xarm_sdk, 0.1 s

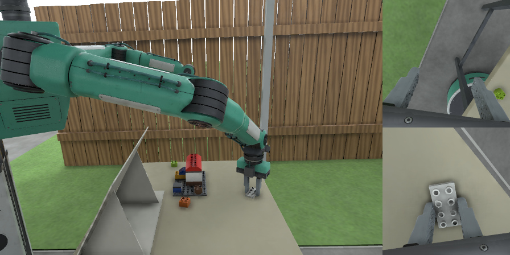R 696 -320 13, 1 0 -100, 44 -90 0, 31. L 743 223 212, -1 0 -100, -28 -96 0, 73. Base. Camera 95 -943 521, 47 84 -29, 87 -50 -4
right.set_servo_cartesian([696.3, -319.8, 12.9, 179.7, -0.4, 26.3])
right.set_gripper_position(239)
left.set_servo_cartesian([743.1, 223.5, 211.9, 179.8, 0.3, -16.3])
left.set_gripper_position(562)
base.move(0.0, 0.0, 0.0)

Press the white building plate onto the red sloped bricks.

right.set_servo_cartesian([696.3, -319.9, 13.5, 179.8, -0.3, 26.2])
right.set_gripper_position(162)
left.set_servo_cartesian([743.2, 223.4, 211.8, 179.8, 0.3, -16.3])
